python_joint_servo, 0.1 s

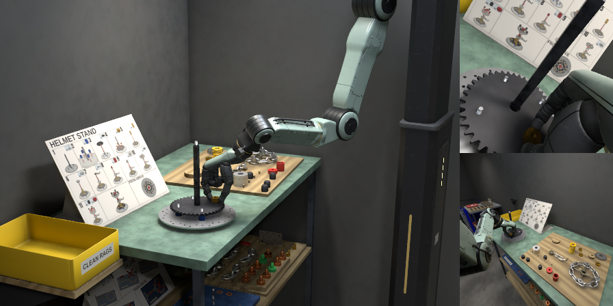R joints -67 14 88 -34 -82 67, 402 475 66, 4 8 -100, 100 0 4, 9, tips 20 36 148, 21 76 149, 8 53 86, -13 49 76. Torso joints 777. Camera -607 2163 763, 48 -84 -27, -87 -49 0
arm.servo_j([-1.162, 0.247, 1.529, -0.596, -1.427, 1.170])
arm.gripper.move(0.009)
arm.move_thumb(0.020, 0.036, 0.148)
arm.move_index(0.021, 0.076, 0.149)
arm.move_middle(0.008, 0.053, 0.086)
arm.move_ring(-0.013, 0.049, 0.076)
torso.move(0.777)

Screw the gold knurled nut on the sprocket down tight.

arm.servo_j([-1.094, 0.177, 1.620, -0.442, -1.257, 0.848])
arm.gripper.move(0.000)
arm.move_thumb(0.020, 0.044, 0.146)
arm.move_index(0.022, 0.068, 0.147)
arm.move_middle(0.008, 0.052, 0.081)
arm.move_ring(-0.013, 0.048, 0.073)
